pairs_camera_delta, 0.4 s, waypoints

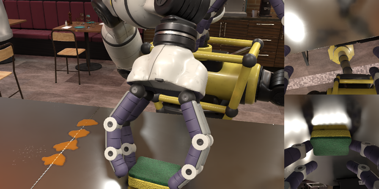R 20 144 556, -17 98 -6, 93 14 -33, 85, tips 29 -57 235, 29 54 235, -29 52 235, -29 -52 235. L 253 -122 738, 0 92 39, -90 -17 40, 202, tips 29 117 235, 29 -117 235, -29 -117 235, -29 117 235. Camera 395, 0 -92 -39

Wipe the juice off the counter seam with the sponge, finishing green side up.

R: position x=+0 y=+0 z=+0 grip=-40 thumb thumb_x=+0 thumb_y=+15 thumb_z=-3 index index_x=+0 index_y=-27 index_z=-5 middle middle_x=+0 middle_y=-25 middle_z=-5 ring ring_x=+0 ring_y=+25 ring_z=-5 | L: position x=+0 y=+0 z=+0
